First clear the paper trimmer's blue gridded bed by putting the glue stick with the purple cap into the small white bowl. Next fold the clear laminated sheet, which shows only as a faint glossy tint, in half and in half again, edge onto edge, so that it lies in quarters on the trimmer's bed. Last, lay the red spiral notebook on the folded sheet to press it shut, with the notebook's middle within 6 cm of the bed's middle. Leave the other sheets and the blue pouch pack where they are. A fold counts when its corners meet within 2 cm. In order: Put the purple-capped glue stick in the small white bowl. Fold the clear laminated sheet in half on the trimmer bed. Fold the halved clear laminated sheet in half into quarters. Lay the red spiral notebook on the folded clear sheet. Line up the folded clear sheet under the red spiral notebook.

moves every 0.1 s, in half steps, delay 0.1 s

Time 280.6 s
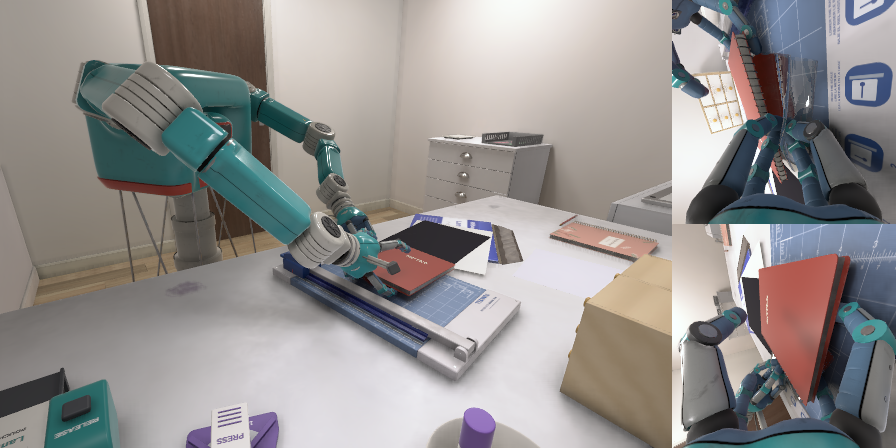C521 R524580406559551562424561522103t500443623i564500620m500559623r443500623e438504371 L520588439542554427420560498000t500505623i508500624m500491626r495500623e485532543

R499504498494502508500i509500499
R497504500494500508500i507500500
R497502500494500508500i506500500
R497502500495500507500i504500500
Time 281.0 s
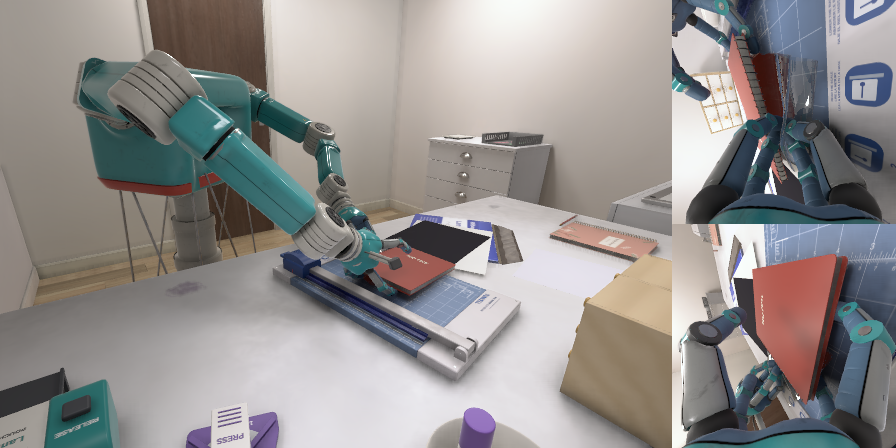C521 R524580406557557559421559519101t500443623i564500621m500557622r443500623e440500373 L520588439542554427420560498000t500505623i508500624m500491626r495500623e485532543

R498502501495502507500i503500500
R500500500494502508500i501500501m500499501
R498500501494500508500i500500501
R498500501495500507500i498500501
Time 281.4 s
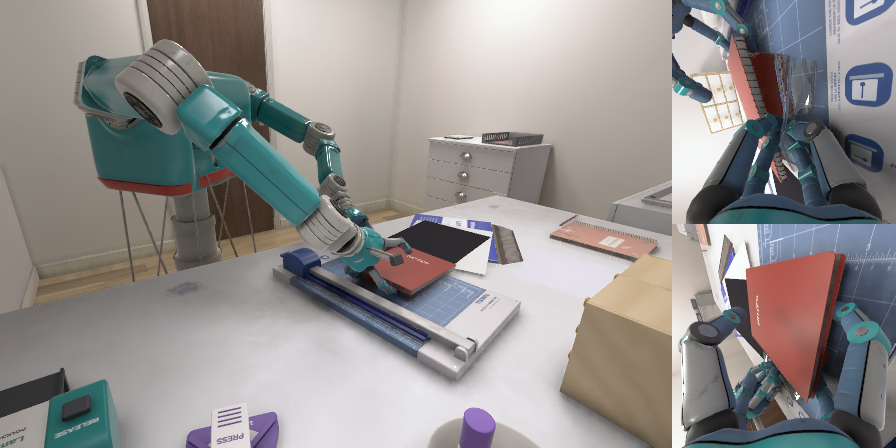C521 R524580406555562556419556517101t500443623i564500623m500557623r443500623e442497375 L520588439542554427420560498000t500505623i508500624m500491626r495500623e485532543

R498498501495500507500i497500501
R498498501495500507500i497500501
R500498500495500507500i496500501
R500496500495500507500i496500500
